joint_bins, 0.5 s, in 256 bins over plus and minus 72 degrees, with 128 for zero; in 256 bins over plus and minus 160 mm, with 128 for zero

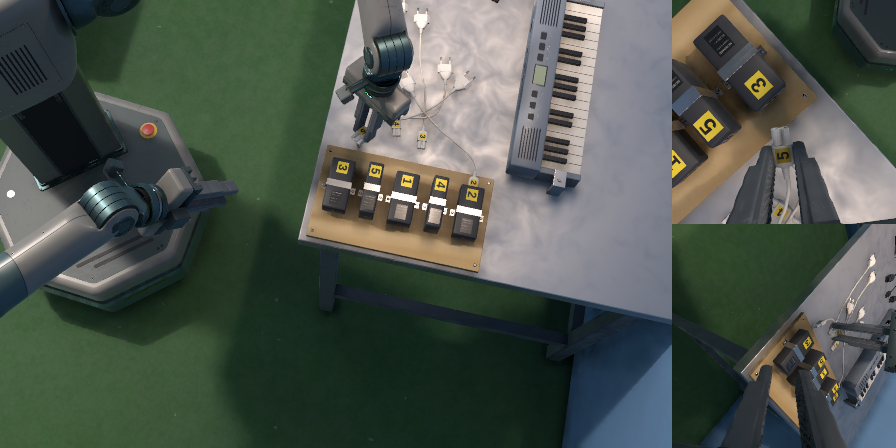R joints 96 6 -94 109 -94 42 -78, 452 260 1015, -4 69 -72, -5 72 69, 24. L joints -2 109 -27 111 109 -52 114, 410 575 874, 7 -15 -99, -96 -28 -2, 19. Torso joints 671. Camera 965 173 2430, -25 16 -95, 47 88 2

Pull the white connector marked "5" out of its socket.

93 115 129 114 82 104 136 49 136 131 120 133 132 130 115 0 128
